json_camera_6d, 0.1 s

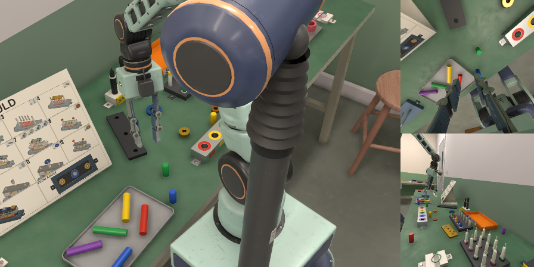R -132 6 1233, 6 87 49, 90 -26 35, 34. Base. Camera 1051, 1 -71 -70
{"arm": {"position": [-0.132, 0.006, 1.233], "rotation": [-0.429, -0.422, 0.798, 0.901, -0.258, 0.348], "gripper": 0.034}, "base": [0.000, 0.000, 0.000]}

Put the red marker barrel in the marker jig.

{"arm": {"position": [-0.138, 0.057, 1.221], "rotation": [-0.304, -0.365, 0.880, 0.951, -0.167, 0.259], "gripper": 0.029}, "base": [0.000, 0.000, 0.000]}
